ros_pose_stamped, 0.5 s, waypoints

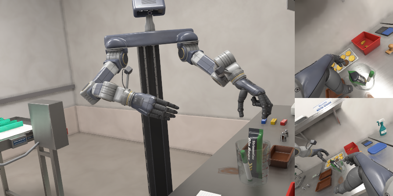R 651 -57 298, -23 87 -42, 97 26 0, 85, tips 15 -4 125, 21 97 126, 4 96 126, -12 97 122, -28 96 106. L 729 243 247, 11 -6 -99, -77 -64 -4, 70, tips 15 -5 125, 24 -89 126, 6 -89 125, -10 -40 66, -21 -39 60. Camera 1640 -267 531, -97 13 -19, 15 98 -9
right_pose: {position: {x: 0.6510, y: -0.0568, z: 0.2978}, orientation: {x: -0.513, y: -0.670, z: -0.327, w: 0.426}}
right_gripper: {position: 0.0850}
right_thumb: {thumb_x: 0.0149, thumb_y: -0.0035, thumb_z: 0.1247}
right_index: {index_x: 0.0209, index_y: 0.0967, index_z: 0.1259}
right_middle: {middle_x: 0.0035, middle_y: 0.0962, middle_z: 0.1258}
right_ring: {ring_x: -0.0123, ring_y: 0.0975, ring_z: 0.1217}
right_little: {little_x: -0.0276, little_y: 0.0965, little_z: 0.1064}
left_pose: {position: {x: 0.7294, y: 0.2430, z: 0.2469}, orientation: {x: 0.903, y: -0.424, z: 0.061, w: 0.005}}
left_gripper: {position: 0.0696}
left_thumb: {thumb_x: 0.0151, thumb_y: -0.0047, thumb_z: 0.1247}
left_index: {index_x: 0.0242, index_y: -0.0893, index_z: 0.1257}
left_middle: {middle_x: 0.0062, middle_y: -0.0894, middle_z: 0.1254}
left_ring: {ring_x: -0.0098, ring_y: -0.0399, ring_z: 0.0659}
left_little: {little_x: -0.0211, little_y: -0.0389, little_z: 0.0596}

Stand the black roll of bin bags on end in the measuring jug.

right_pose: {position: {x: 0.6506, y: -0.0563, z: 0.2979}, orientation: {x: -0.513, y: -0.670, z: -0.327, w: 0.426}}
right_gripper: {position: 0.0848}
right_thumb: {thumb_x: 0.0150, thumb_y: -0.0028, thumb_z: 0.1248}
right_middle: {middle_x: 0.0036, middle_y: 0.0964, middle_z: 0.1258}
right_ring: {ring_x: -0.0123, ring_y: 0.0970, ring_z: 0.1217}
right_little: {little_x: -0.0278, little_y: 0.0981, little_z: 0.1061}
left_pose: {position: {x: 0.6316, y: 0.2367, z: 0.2849}, orientation: {x: 0.903, y: -0.424, z: 0.059, w: 0.006}}
left_gripper: {position: 0.0886}
left_thumb: {thumb_x: 0.0150, thumb_y: 0.0055, thumb_z: 0.1247}
left_index: {index_x: 0.0232, index_y: -0.0987, index_z: 0.1257}
left_middle: {middle_x: 0.0062, middle_y: -0.0990, middle_z: 0.1254}
left_ring: {ring_x: -0.0098, ring_y: -0.0399, ring_z: 0.0658}
left_little: {little_x: -0.0208, little_y: -0.0388, little_z: 0.0596}
